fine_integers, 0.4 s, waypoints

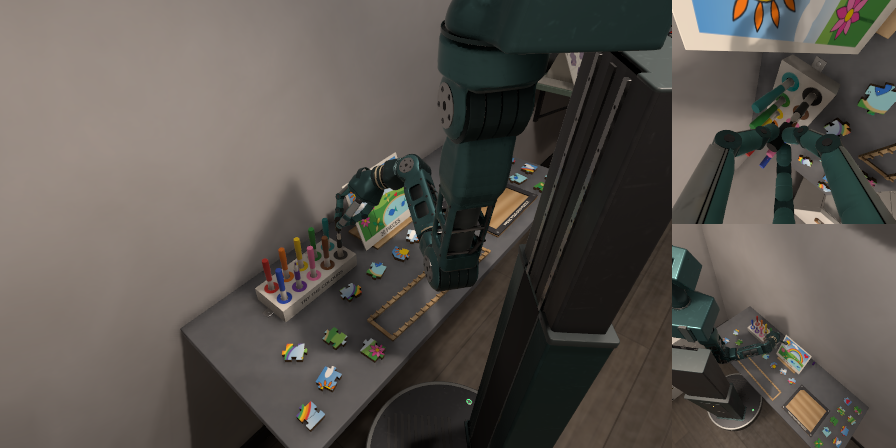R 326 -290 164, 57 15 -81, -64 70 -32, 10, tips 0 -16 152, 6 3 151, -15 9 152. Base. Camera 204 564 873, 12 -76 -64, -99 -11 -7
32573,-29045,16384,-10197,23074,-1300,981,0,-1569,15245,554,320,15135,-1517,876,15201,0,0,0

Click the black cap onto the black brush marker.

32609,-28941,14200,-10221,23089,-1315,0,0,-1249,15102,514,197,15069,-1194,463,15065,31,3,-3
